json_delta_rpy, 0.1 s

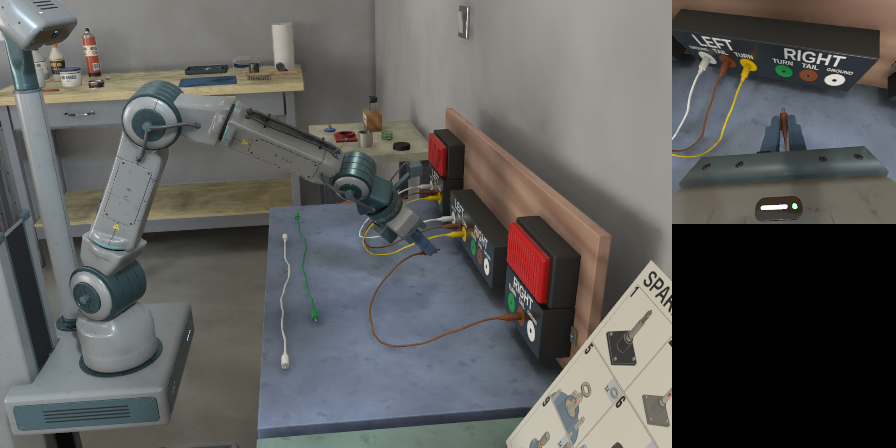R 685 -32 85, 63 22 -74, 33 -94 -1, 11. Base. Camera 457 -1149 589, 5 93 -37, 100 -6 -4

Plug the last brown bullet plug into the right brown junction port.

{"arm": {"position": {"x": 8.3, "y": -3.5, "z": -1.7}, "rotation": {"roll": -0.2, "pitch": 0.4, "yaw": -3.6}, "grip": 0.00}}
